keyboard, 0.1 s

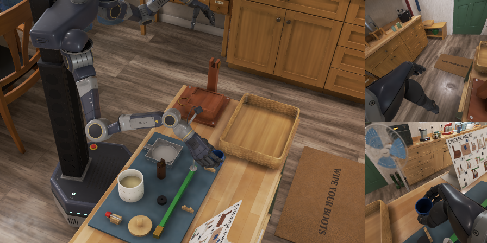R 174 1302 1226, 68 71 20, 28 0 -96, 46, tips 15 17 124, 21 78 126, 4 78 125, -12 72 122, -27 74 109. L 136 1158 1983, 13 95 -30, -90 -1 -43, 96, tips 15 12 123, 21 -106 124, 4 -106 125, -13 -107 122, -28 -104 102. Base. Camera 1450, 2 68 74, 100 -3 0

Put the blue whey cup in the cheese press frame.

R> d4 r1 w24 e1 x15
